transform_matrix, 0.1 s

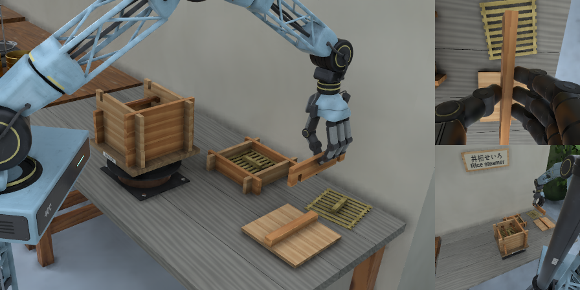R 782 377 210, 8 -7 -99, 71 -69 11, 9, tips 0 -18 176, 30 14 178, 0 14 178, -30 14 178. Base. Camera 535 -852 847, -3 89 -46, 100 7 6
matrix: 0.697 0.712 0.083 0.782 0.717 -0.693 -0.071 0.377 0.007 0.109 -0.994 0.210; gripper: 0.009; thumb: 0.000 -0.018 0.176; index: 0.030 0.014 0.178; middle: 0.000 0.014 0.178; ring: -0.030 0.014 0.178
base: 0.000 0.000 0.000

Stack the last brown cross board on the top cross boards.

matrix: 0.698 0.713 0.070 0.718 0.717 -0.694 -0.075 0.400 -0.005 0.103 -0.995 0.266; gripper: 0.000; thumb: 0.000 -0.004 0.171; index: 0.030 0.005 0.175; middle: 0.000 0.009 0.176; ring: -0.030 0.006 0.175
